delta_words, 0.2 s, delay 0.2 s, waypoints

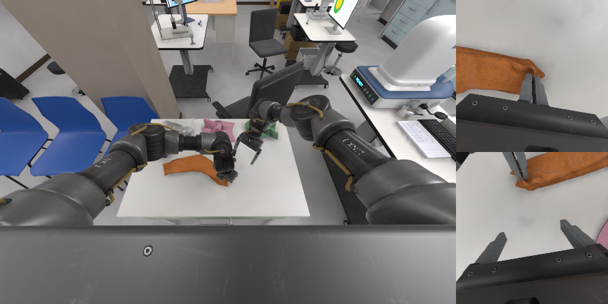R 83 698 416, -33 86 -38, -77 -1 64, 108. L -8 725 308, 3 99 13, 77 6 -64, 4. Base. Camera 1553, 0 85 53, 100 0 0

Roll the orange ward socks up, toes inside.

R up 1 near 1 tipaway 0 L right 8 near 8 tipleft 1 open 48 B501500499
